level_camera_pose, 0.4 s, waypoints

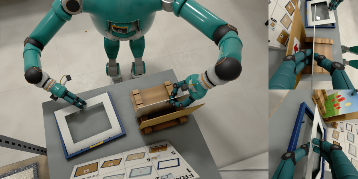R -229 803 290, 78 50 -37, 35 -85 -39, 0, tips 0 -9 145, 12 5 146, -12 6 146. L 167 664 265, -52 85 -8, -29 -9 95, 0, tips 0 7 145, 12 -7 146, -12 -7 146. Camera 858, 2 91 42, 100 -2 0
R443701322578550463535415461000t500500500i500500500m500500500 L542666316448585492471491595000t500500500i500500500m500500500

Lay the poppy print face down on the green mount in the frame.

R443701322578551463537416461000t500521488i500482491m500484492 Lt500479488i500516492m500516492
